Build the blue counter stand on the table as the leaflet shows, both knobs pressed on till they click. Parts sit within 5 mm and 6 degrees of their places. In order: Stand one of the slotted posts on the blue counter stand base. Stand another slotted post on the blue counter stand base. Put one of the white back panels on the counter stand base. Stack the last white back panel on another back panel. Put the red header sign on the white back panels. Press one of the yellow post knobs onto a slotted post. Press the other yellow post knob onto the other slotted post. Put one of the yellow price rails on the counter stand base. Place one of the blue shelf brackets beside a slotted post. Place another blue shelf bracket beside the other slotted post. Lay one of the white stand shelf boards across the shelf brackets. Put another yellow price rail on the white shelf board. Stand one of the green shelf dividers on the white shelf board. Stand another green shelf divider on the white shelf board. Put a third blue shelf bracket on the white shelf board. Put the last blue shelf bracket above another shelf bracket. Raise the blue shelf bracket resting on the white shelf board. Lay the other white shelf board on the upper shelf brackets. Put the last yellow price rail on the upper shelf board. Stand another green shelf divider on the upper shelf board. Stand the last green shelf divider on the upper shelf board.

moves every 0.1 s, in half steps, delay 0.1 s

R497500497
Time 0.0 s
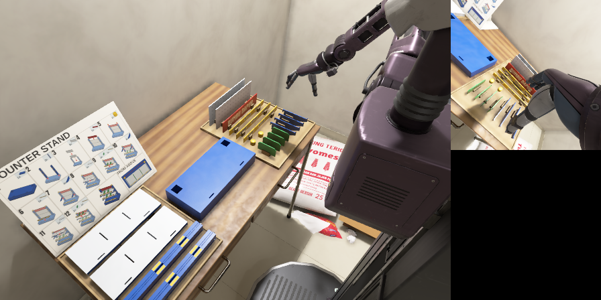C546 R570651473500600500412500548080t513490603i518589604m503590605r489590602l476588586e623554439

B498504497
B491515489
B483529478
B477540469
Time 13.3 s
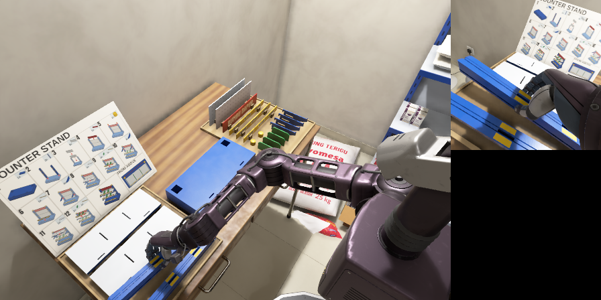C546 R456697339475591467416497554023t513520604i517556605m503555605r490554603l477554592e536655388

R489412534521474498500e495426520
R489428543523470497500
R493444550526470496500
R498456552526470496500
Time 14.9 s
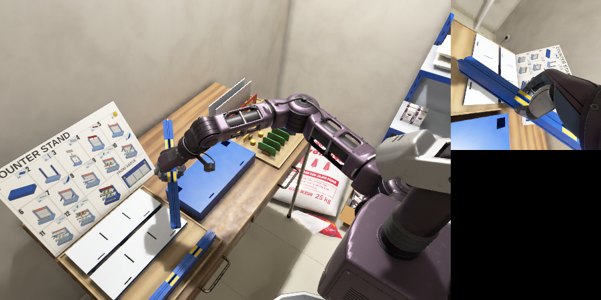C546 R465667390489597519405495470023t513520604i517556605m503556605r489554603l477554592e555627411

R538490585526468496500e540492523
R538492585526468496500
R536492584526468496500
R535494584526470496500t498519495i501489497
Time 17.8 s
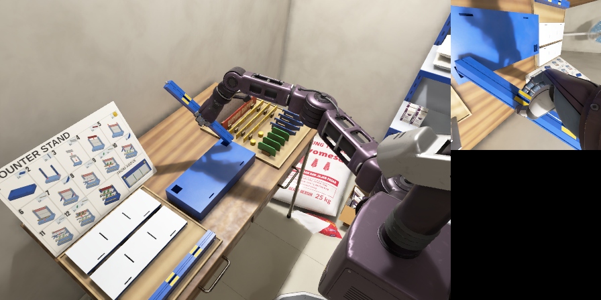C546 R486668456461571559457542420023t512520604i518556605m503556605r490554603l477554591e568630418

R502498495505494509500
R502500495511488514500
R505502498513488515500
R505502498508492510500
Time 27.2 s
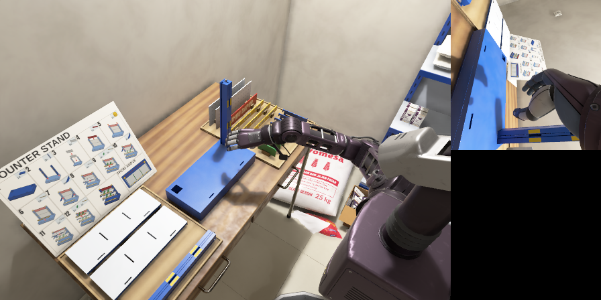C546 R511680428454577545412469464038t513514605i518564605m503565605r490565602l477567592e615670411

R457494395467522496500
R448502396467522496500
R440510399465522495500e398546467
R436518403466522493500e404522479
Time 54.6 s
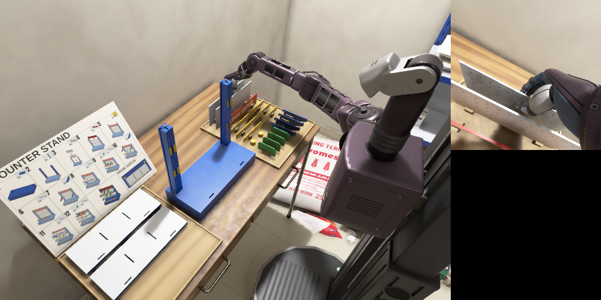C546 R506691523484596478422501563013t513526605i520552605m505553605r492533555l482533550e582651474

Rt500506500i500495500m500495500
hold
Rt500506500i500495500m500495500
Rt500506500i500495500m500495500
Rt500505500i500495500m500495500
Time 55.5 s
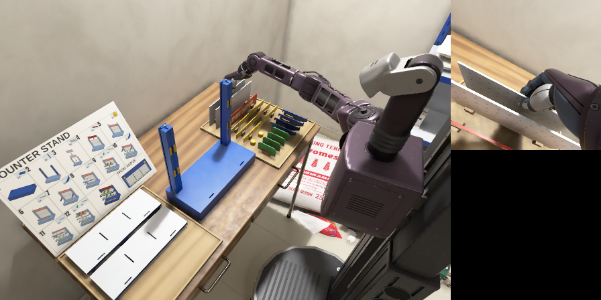C546 R506691523484596478422501563000t513533605i520545605m506546605r492533555l482533550e582651474

R501488498t501508498i499496499m499496499r500500497l500500498
R501478498l500500498
R502468496
R502466496r500501498l500501498
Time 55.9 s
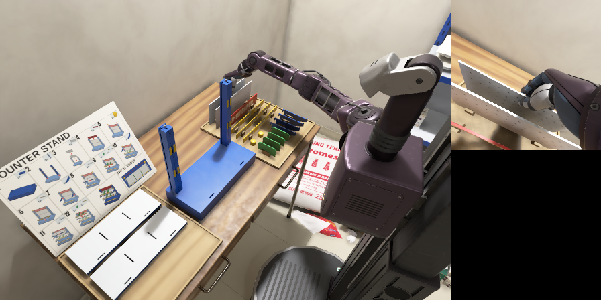C546 R506688523484596478422501563000t512534605i520545605m505546606r492533552l482533547e582650475

R501470498
R501478498
R501484498
Rr500501499
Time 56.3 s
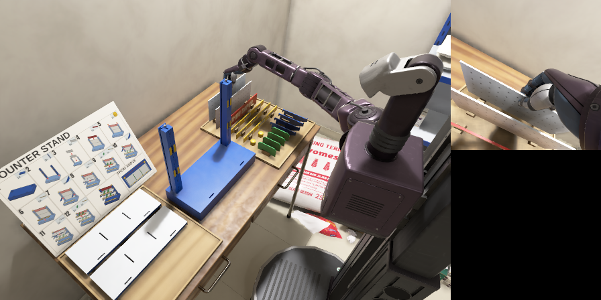C546 R506684523484596478422501563000t512534605i520545605m505546606r492534551l482534546e582648475

hold
hold
R502490496
R500480496
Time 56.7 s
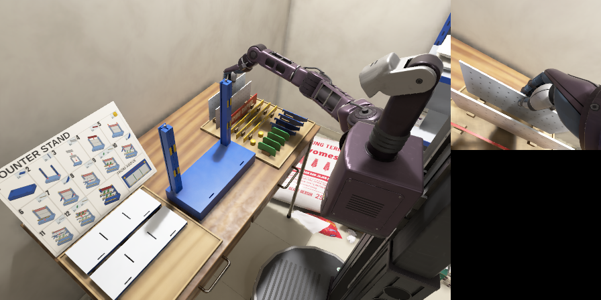C546 R506683523484596478422501563000t512534605i520545605m505546606r492535550l482534545e582648475

R495466487
R486454474
R474440451
R462432433503498499500
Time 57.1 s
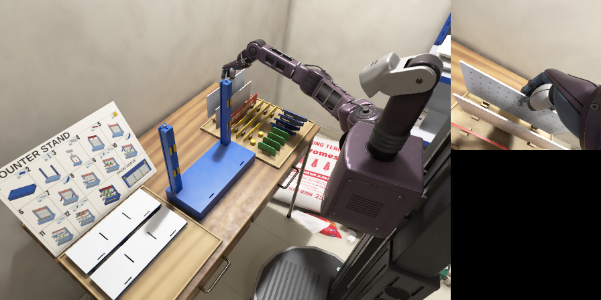C546 R504676520484596478422501563000t512534605i520545605m505546606r492535550l482534545e582646476

R458426422
R458424422502500501500e488470501
R461420421502500501500e488452503
R466416421e486442502
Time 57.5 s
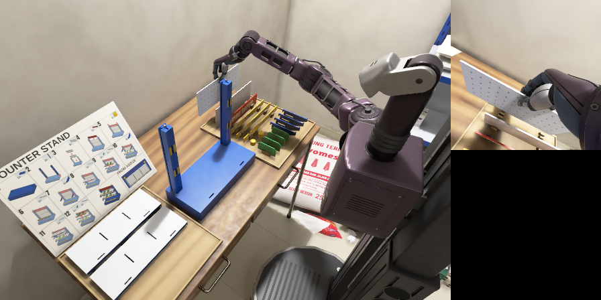C546 R496661505484597479422500562000t512534605i520545605m505546606r492535550l482534545e580642476

R470416421503498499500e485440500
R474414422
R476412421503500499500e486428492
R478414422502500501500e485418489
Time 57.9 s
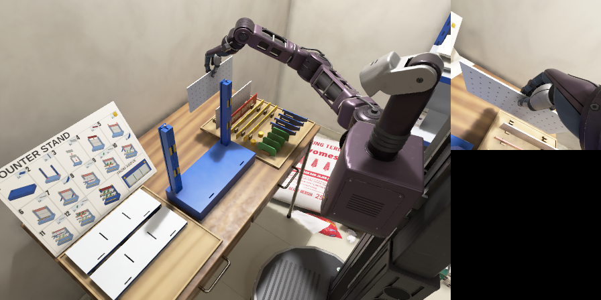C546 R489644490485597481421500562000t512534605i520545605m505546606r492535550l482534545e577631476

R484412423502500501500e490416484
R486414419503498499500e484422477
R488416415e484418473
R489420412e486418467
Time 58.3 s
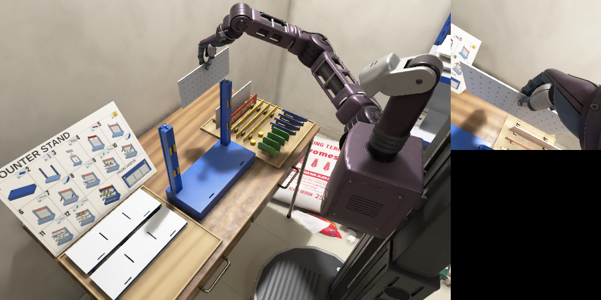C546 R486627474485597483421499562000t512534605i520545605m505546606r492535550l482534545e574614472

R491424408502500501500e489416462
R490428406e486416454
R490434401e489416447
R490440397501498498500e490416439
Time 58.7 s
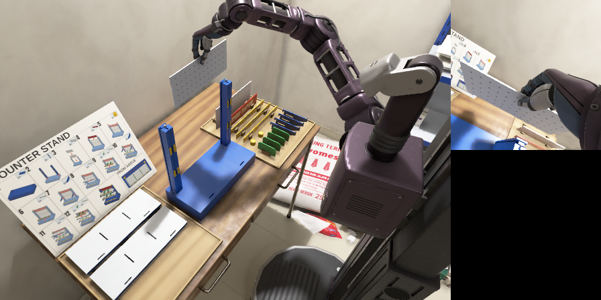C546 R484613456485598484421498562000t512534605i520545605m505546606r492535550l482534545e571597465

R491450399e490422434
R490462406e492432435
R492478426e496450446
R494492451e499466462
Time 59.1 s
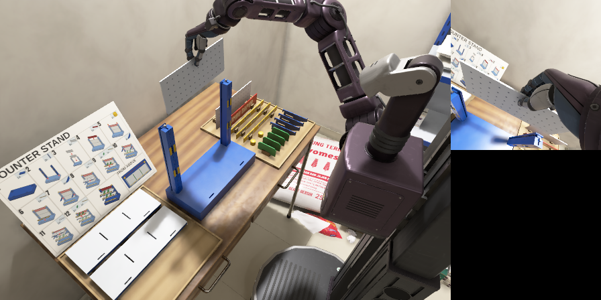C546 R481604437486598484421498561000t512534605i520545605m505546606r492535550l482534545e569581452

R498504475e502482481
R500510491e505490494
R502510496
R501506498
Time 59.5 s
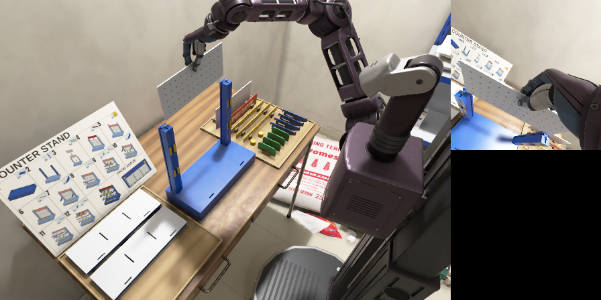C546 R481605433486598484421499561000t512534605i520545605m505546606r492535550l482534545e569576446

hold
R499502497
hold
hold
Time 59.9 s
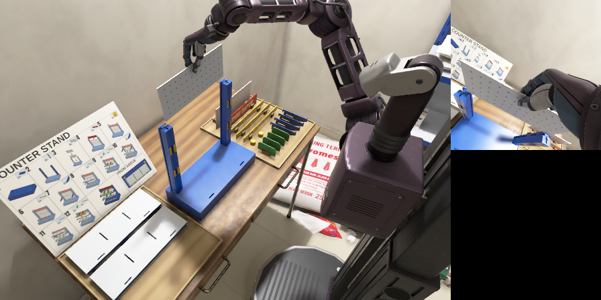C546 R481606433486598484421499561000t512534605i520545605m505546606r492535550l482534545e569576447

R502498496
R500502496503500499500t500508497i500497499m500496498
R497508497505502498500
R497514497
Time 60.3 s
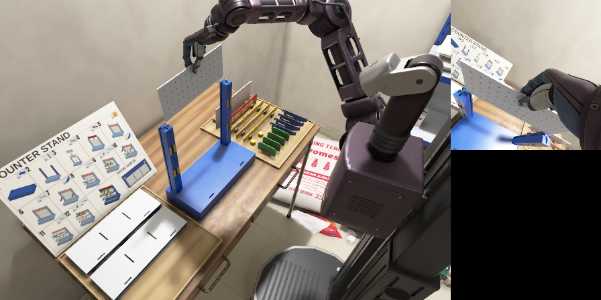C546 R481606432486598485421498561000t512534605i520545606m505546606r492535550l482534545e569576447

R498518495503502497500
R499518497
R499516497
R500512496
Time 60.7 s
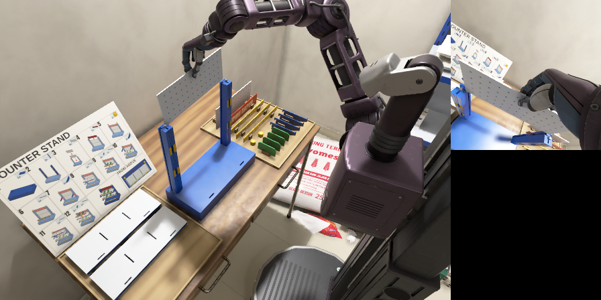C546 R480610432487598487422498562000t512534605i520545605m505546606r492535550l482534545e568577446

R501508494
R502508496497500503500
R503508499494500504500
R505510504493500506500
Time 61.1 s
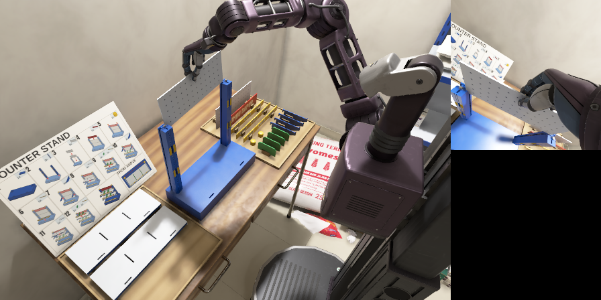C546 R480612432486598486422498562000t512534605i520545606m505546606r492535550l482534545e568577447

R506510505493500506500
R507508503494500504500
R504504500
hold
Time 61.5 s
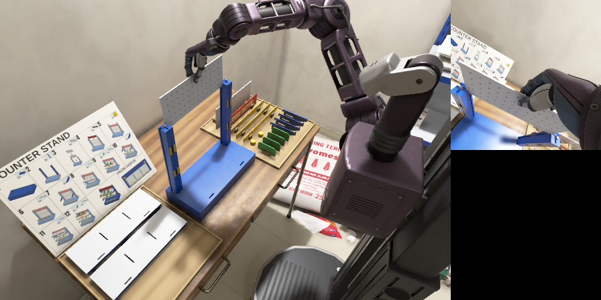C546 R481614433483597481422499562000t512534605i520545605m505546606r492535550l482534545e570579450

hold
hold
R501522498
R501548498e502510510
R501572498499500502500e501514513
